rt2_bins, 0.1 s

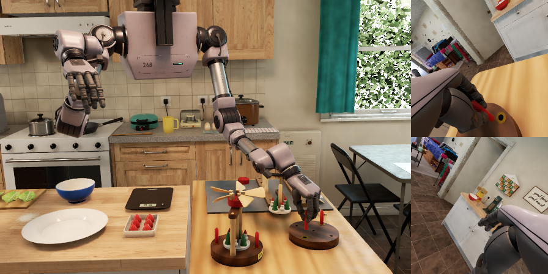R 549 -320 1351, 25 4 -97, 95 16 26, 96, tips 15 -12 123, 26 105 124, 5 106 125, -16 106 122, -40 102 103. L 600 315 953, 13 4 -99, -95 -29 -13, 3, tips 15 -37 124, 21 -57 126, 5 -53 125, -12 -43 56, -28 -40 51. Base. Camera 1594 -406 1485, -91 35 -21, 36 93 -2

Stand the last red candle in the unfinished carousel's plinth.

0 128 128 128 128 128 128 0 128 128 128 128 128 128 128 128 128 128 128 128 128 128 128 129 126 123 128 127 126 255 128 128 128 128 128 128 128 128 128 128 128 128 128 128 128 128 128 128
